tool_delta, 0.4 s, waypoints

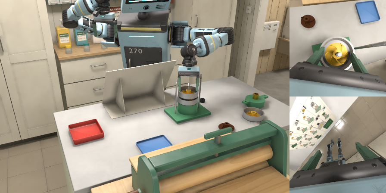R -233 396 1589, 0 100 0, -98 0 18, 110. L 225 643 1355, -4 87 -50, -100 -2 5, 83. Base. Camera 794, -1 45 89, 100 2 0

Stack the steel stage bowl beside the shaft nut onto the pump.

R499500500 L499500501500501500509 B500500500
